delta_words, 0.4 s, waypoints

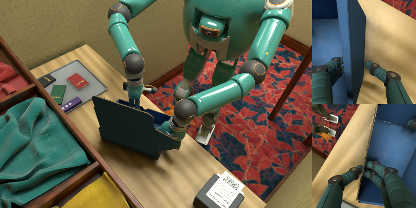R -60 842 669, 0 100 -1, -13 -1 -99, 0, tips 0 -9 145, 12 8 146, -12 2 145. L 55 882 513, -23 97 2, 90 22 -38, 36, tips 0 11 146, 12 -42 146, -12 -42 147. Base. Camera 1669, 2 77 63, 100 -2 0

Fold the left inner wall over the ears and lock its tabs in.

R right 2 down 8 away 2 tipaway 1t500524487i500478489m500482490 L right 3 down 2 near 2 tipaway 0 close 13t500490496i500508500m500508500
